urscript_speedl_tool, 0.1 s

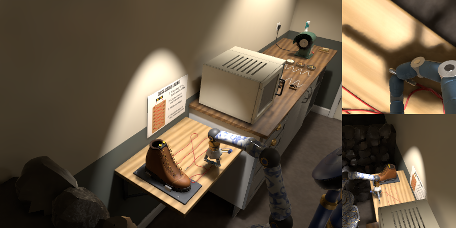R 312 1214 1347, 12 98 17, -55 21 -81, 57, tips 0 -93 137, 8 0 131, -8 1 131. Base. Camera 2038, 3 54 84, 100 -5 0

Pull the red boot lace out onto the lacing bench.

speedl(in_tool([0.005, -0.075, 0.068, 0.03, 0.00, -0.02]), a=5)
rq_move(179)
set_thumb([0.000, 0.000, 0.000])
set_index([0.000, 0.000, 0.000])
set_middle([0.000, 0.000, 0.000])
set_base([0.000, 0.000, 0.00])
